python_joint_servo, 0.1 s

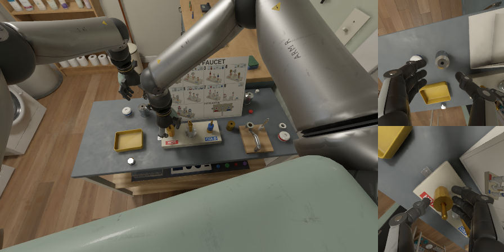R joints 109 3 -130 102 -51 10 -129, 477 -30 83, 3 -5 -100, 70 -71 6, 43, tips 0 -31 145, 23 29 146, 0 30 147, -23 29 146. L joints 104 1 -131 56 -62 33 -148, 672 83 142, 1 0 -100, -44 -90 0, 58, tips 0 39 145, 23 -37 146, 0 -37 147, -23 -37 146. Torso joints 759. Base. Head -16 58. Camera 123 -19 670, 51 -15 -85, -27 -96 0
right.servo_j([1.911, 0.056, -2.274, 1.787, -0.895, 0.168, -2.246])
right.gripper.move(0.043)
right.move_thumb(0.000, -0.031, 0.145)
right.move_index(0.023, 0.029, 0.146)
right.move_middle(0.000, 0.030, 0.147)
right.move_ring(-0.023, 0.029, 0.146)
left.servo_j([1.807, 0.024, -2.280, 0.975, -1.073, 0.568, -2.580])
left.gripper.move(0.058)
left.move_thumb(0.000, 0.039, 0.145)
left.move_index(0.023, -0.037, 0.146)
left.move_middle(0.000, -0.037, 0.147)
left.move_ring(-0.023, -0.037, 0.146)
torso.move(0.759)
base.move(0.000, 0.000, 0.000)
head.move(-0.278, 1.012)

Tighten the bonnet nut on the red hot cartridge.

right.servo_j([1.958, 0.046, -2.336, 1.827, -0.796, 0.157, -2.665])
right.gripper.move(0.038)
right.move_thumb(0.000, -0.028, 0.145)
right.move_index(0.023, 0.026, 0.146)
right.move_middle(0.000, 0.025, 0.146)
right.move_ring(-0.023, 0.026, 0.146)
head.move(-0.276, 1.011)
